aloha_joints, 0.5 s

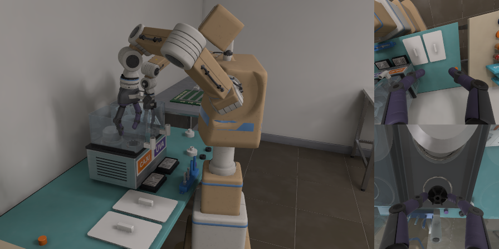R joints 106 31 -125 99 -62 9 -98, 402 -269 248, 0 0 -100, -26 -97 0, 37, tips 0 -25 146, 0 29 146. L joints 150 45 -128 115 -77 36 37, 347 330 474, 8 -4 -100, 42 91 0, 48, tips 0 33 146, 0 -32 146. Torso joints 590. Base. Camera 77 1253 868, 7 -93 -37, -100 -9 3
[2.625, 0.781, -2.234, 2.013, -1.340, 0.624, 0.652, 0.38, 0.000, 0.033, 0.146, 0.000, -0.032, 0.146, 1.859, 0.540, -2.175, 1.735, -1.078, 0.162, -1.715, 0.30, 0.000, -0.025, 0.146, 0.000, 0.029, 0.146, 0.590, 0.000, 0.000, 0.000]

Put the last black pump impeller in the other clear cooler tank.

[2.625, 0.781, -2.234, 2.013, -1.340, 0.624, 0.652, 0.39, 0.000, 0.033, 0.145, 0.000, -0.032, 0.146, 1.800, 0.529, -2.188, 1.700, -1.043, 0.124, -1.733, 0.18, 0.000, -0.020, 0.144, 0.000, 0.021, 0.145, 0.590, 0.000, 0.000, 0.000]
